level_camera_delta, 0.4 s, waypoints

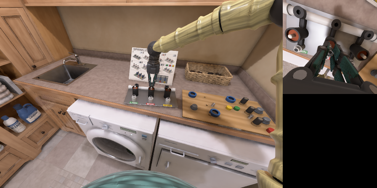R 76 419 627, -1 100 -1, 99 1 -11, 14. Base. Camera 557, 0 65 76, 100 0 0

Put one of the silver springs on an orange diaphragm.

R500515500500500500486
